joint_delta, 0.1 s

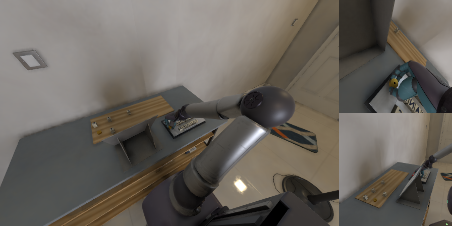R joints 87 33 62 122 0 17 -53, 435 -149 791, -1 0 -100, 96 29 -1, 19, tips 15 28 124, 24 63 125, 6 62 125, -10 41 57, -21 41 52. Torso joints 521. Base. Head -31 44. Camera 11 110 1410, 61 -36 -70, -51 -86 0

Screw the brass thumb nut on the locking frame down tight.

R425408423549562397629485t503519494i499491497m500492497r500501499l500501499 B500500500
